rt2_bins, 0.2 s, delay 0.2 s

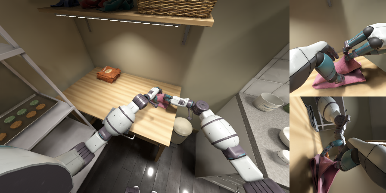R 698 -46 916, 65 62 -43, -34 75 57, 0, tips 21 47 154, 31 63 155, 6 61 154. L 712 11 885, 37 -37 -85, -89 10 -43, 72, tips 21 -12 153, 30 -104 155, 6 -105 155. Base. Head 12 48. Camera 152 16 1506, 65 14 -74, 21 -98 0

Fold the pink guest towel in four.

0 128 128 128 128 128 128 255 128 128 128 128 128 128 128 128 128 128 128 128 128 128 128 101 128 128 128 129 128 128 128 128 128 128 128 128 128 128
